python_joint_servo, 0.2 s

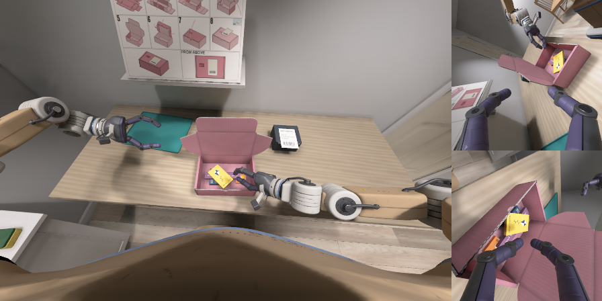R joints 40 44 -95 125 7 -38 51, 316 -44 956, 48 67 -56, 38 42 83, 11, tips 0 -14 146, 0 14 147. L joints 60 51 -68 62 -64 60 40, 426 245 1066, 4 -97 -25, -44 21 -87, 63, tips 0 45 146, 0 -35 147. Torso joints 615. Base. Head 0 56. Camera 87 1 1472, 56 0 -83, 0 -100 0
right.servo_j([0.690, 0.775, -1.655, 2.183, 0.129, -0.663, 0.883])
right.gripper.move(0.011)
right.move_thumb(0.000, -0.014, 0.146)
right.move_index(0.000, 0.014, 0.147)
left.servo_j([1.049, 0.895, -1.184, 1.076, -1.122, 1.039, 0.702])
left.gripper.move(0.063)
left.move_thumb(0.000, 0.045, 0.146)
left.move_index(0.000, -0.035, 0.147)
torso.move(0.615)
base.move(0.000, 0.000, 0.000)
head.move(0.002, 0.978)

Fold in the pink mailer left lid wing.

right.servo_j([0.754, 0.640, -1.661, 2.153, -0.030, -0.768, 0.931])
right.gripper.move(0.002)
right.move_thumb(0.000, -0.009, 0.146)
right.move_index(0.000, 0.009, 0.147)
left.servo_j([1.174, 0.780, -1.306, 0.903, -1.210, 1.180, 0.842])
left.gripper.move(0.052)
left.move_thumb(0.000, 0.035, 0.146)
left.move_index(0.000, -0.032, 0.147)
